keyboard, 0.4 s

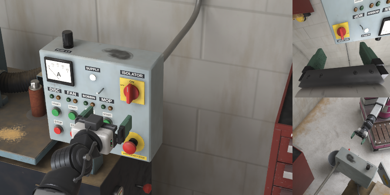R -95 656 1010, 37 0 93, -93 -2 37, 94. Camera 1751, 0 51 86, 100 0 0

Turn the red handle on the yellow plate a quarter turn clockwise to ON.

esc
